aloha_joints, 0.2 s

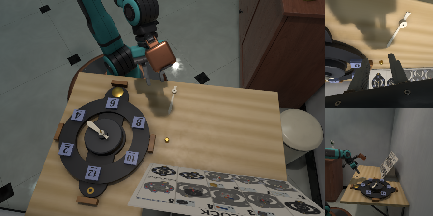R joints 74 -34 134 -18 49 32, 115 -367 98, -8 -55 -83, 99 -13 -1, 36. Base. Camera -25 -801 741, 16 44 -88, 92 -40 -3
[1.284, -0.590, 2.345, -0.308, 0.863, 0.553, 0.33, 0.000, 0.000, 0.000]

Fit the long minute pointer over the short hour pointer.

[1.101, -0.565, 2.373, -0.406, 0.874, 0.771, 0.33, 0.000, 0.000, 0.000]
